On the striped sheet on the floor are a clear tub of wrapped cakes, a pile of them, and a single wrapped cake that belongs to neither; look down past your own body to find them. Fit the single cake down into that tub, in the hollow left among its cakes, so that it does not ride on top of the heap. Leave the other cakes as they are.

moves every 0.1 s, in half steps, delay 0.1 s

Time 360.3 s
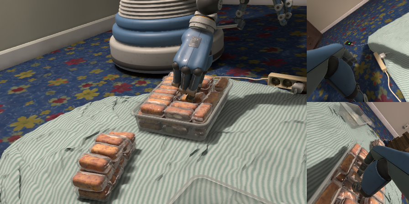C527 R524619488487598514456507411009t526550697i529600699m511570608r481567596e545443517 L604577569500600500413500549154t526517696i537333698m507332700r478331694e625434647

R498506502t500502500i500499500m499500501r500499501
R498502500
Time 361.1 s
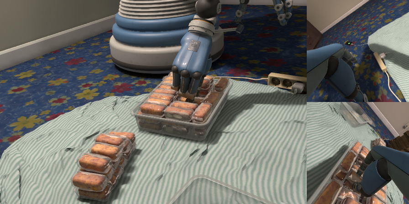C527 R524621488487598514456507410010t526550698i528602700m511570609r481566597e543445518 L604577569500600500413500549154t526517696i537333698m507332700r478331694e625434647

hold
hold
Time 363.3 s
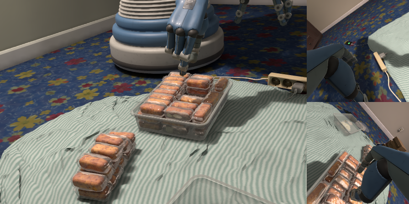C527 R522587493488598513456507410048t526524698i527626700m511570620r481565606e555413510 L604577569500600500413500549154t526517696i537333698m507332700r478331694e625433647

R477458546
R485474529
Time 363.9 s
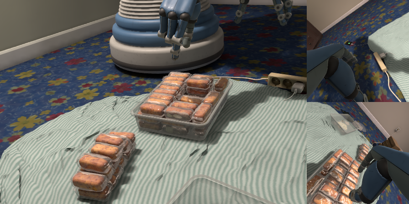C527 R517579501488598513456507410050t526522698i526627700m511570620r481565606e556406509 L604577569500600500413500549154t526517696i537333698m507332700r478331694e625434647

hold
hold
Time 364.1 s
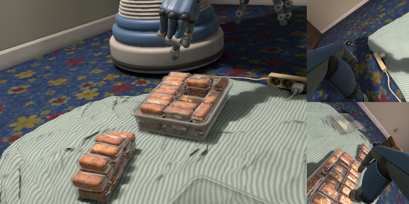C527 R517579501487598514456507410050t526522698i526627700m511570620r481565606e556406509 L604577569500600500413500549154t526517696i537333698m507332700r478331694e625433647

hold
hold
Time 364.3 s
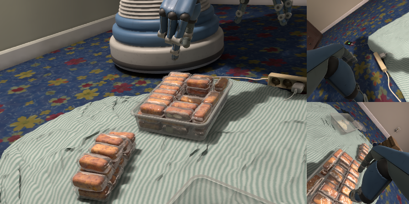C527 R517579501487598514456507410050t526522698i526627700m511570620r481565606e556406509 L604577569500600500413500549154t526517696i537333698m507332700r478331694e625433647

hold
hold
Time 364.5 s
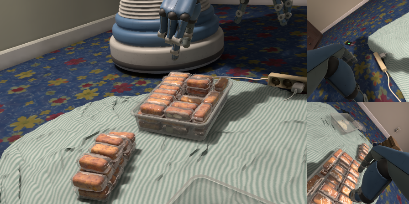C527 R517579501487598514456507410050t526522698i526627700m511570620r481565606e556406509 L604577569500600500413500549154t526517696i537333698m507332700r478331694e625433647

hold
hold
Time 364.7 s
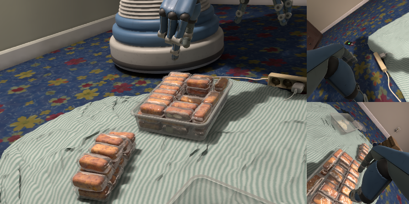C527 R517579501487598514456507410050t526522698i526627700m511570620r481565606e556406509 L604577569500600500413500549154t526517696i537333698m507332700r478331694e625433647

hold
hold
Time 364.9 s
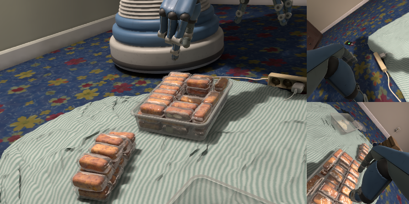C527 R517579501487598514456507410050t526522698i526627700m511570620r481565606e556406509 L604577569500600500413500549154t526517696i537333698m507332700r478331694e625433647

hold
hold
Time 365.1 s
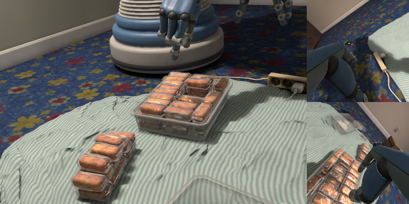C527 R517579501487598514456507410050t526522698i526627700m511570620r481565606e556406509 L604577569500600500413500549154t526517696i537333698m507332700r478331694e625433647

hold
hold
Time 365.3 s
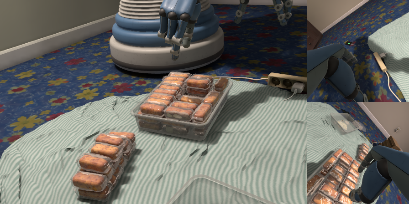C527 R517579501487598514456507410050t526522698i526627700m511570620r481565606e556406509 L604577569500600500413500549154t526517696i537333698m507332700r478331694e625433647

hold
hold
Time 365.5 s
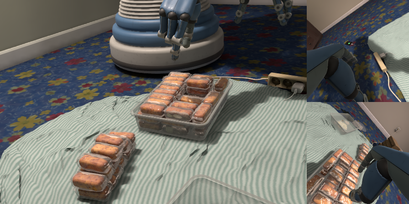C527 R517579501487598514456507410050t526522698i526627700m511570620r481565606e556406509 L604577569500600500413500549154t526517696i537333698m507332700r478331694e625433647

hold
hold
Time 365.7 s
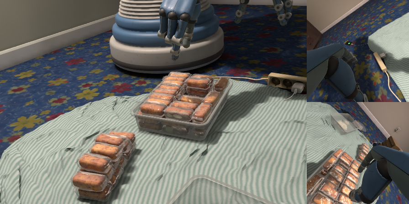C527 R517579501487598514456507410050t526522698i526627700m511570620r481565606e556406509 L604577569500600500413500549154t526517696i537333698m507332700r478331694e625433647

hold
hold
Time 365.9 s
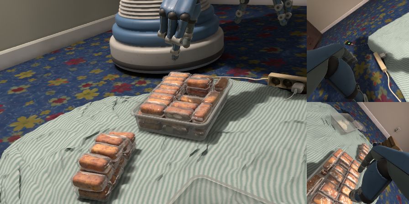C527 R517579501487598514456507410050t526522698i526627700m511570620r481565606e556406509 L604577569500600500413500549154t526517696i537333698m507332700r478331694e625433647

hold
hold
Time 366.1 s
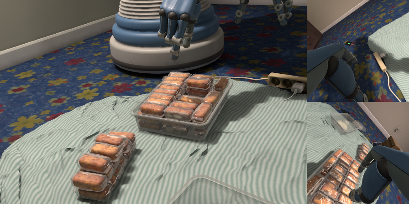C527 R517579501487598514456507410050t526522698i526627700m511570620r481565606e556406509 L604577569500600500413500549154t526517696i537333698m507332700r478331694e625433647

hold
hold
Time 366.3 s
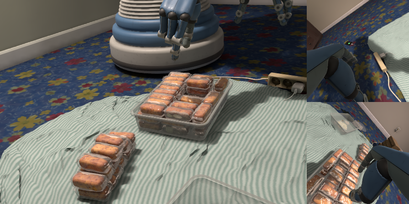C527 R517579501487598514456507410050t526522698i526627700m511570620r481565606e556406509 L604577569500600500413500549154t526517696i537333698m507332700r478331694e625433647

hold
hold
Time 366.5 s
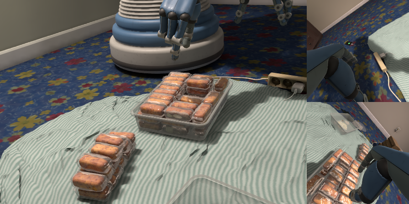C527 R517579501487598514456507410050t526522698i526627700m511570620r481565606e556406509 L604577569500600500413500549154t526517696i537333698m507332700r478331694e625433647

hold
hold
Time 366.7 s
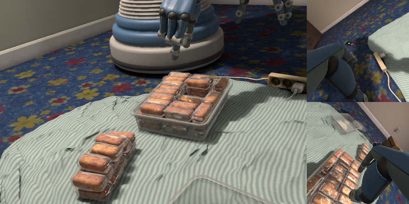C527 R517579501487598514456507410050t526522698i526627700m511570620r481565606e556406509 L604577569500600500413500549154t526517696i537333698m507332700r478331694e625433647

hold
hold
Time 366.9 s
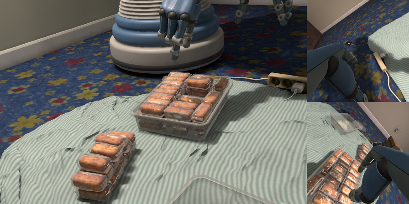C527 R517579501487598514456507410050t526522698i526627700m511570620r481565606e556406509 L604577569500600500413500549154t526517696i537333698m507332700r478331694e625433647

hold
hold
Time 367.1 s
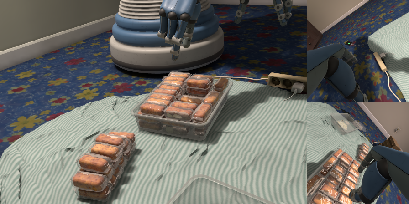C527 R517579501487598514456507410050t526522698i526627700m511570620r481565606e556406509 L604577569500600500413500549154t526517696i537333698m507332700r478331694e625433647

hold
hold
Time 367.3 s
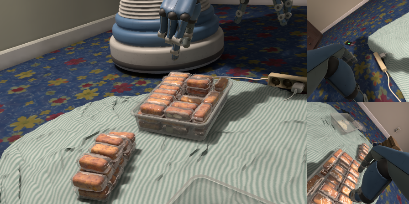C527 R517579501487598514456507410050t526522698i526627700m511570620r481565606e556406509 L604577569500600500413500549154t526517696i537333698m507332700r478331694e625433647

hold
hold
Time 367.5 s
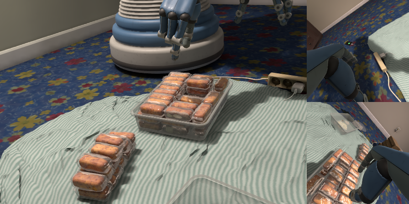C527 R517579501487598514456507410050t526522698i526627700m511570620r481565606e556406509 L604577569500600500413500549154t526517696i537333698m507332700r478331694e625433647

done
